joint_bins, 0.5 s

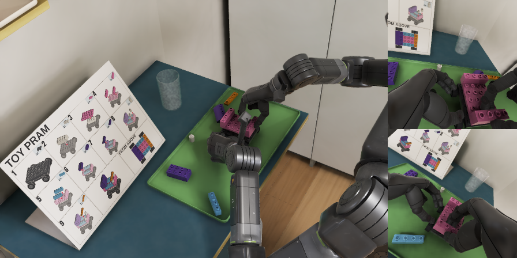R joints 52 31 -50 126 34 -94 61, 435 -60 80, 1 18 -98, 99 14 4, 9, tips 16 33 124, 23 58 125, 10 57 125, -10 43 56, -22 42 51. L joints 34 28 -46 118 25 -63 92, 472 -2 41, 10 -77 -64, -97 -21 10, 43, tips 16 -18 124, 24 -76 125, 6 -76 125, -10 -40 66, -21 -39 59. Torso joints 264. Base. Camera -26 767 1034, 44 -54 -71, -82 -57 -8

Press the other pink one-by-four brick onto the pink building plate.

130 127 129 129 130 126 128 0 128 128 128 128 128 128 128 128 128 128 128 128 128 128 128 128 128 128 128 128 128 128 119 128 128 128 128 128 128 128 128 128 128 128 128 128 128 128 128 128 128 128
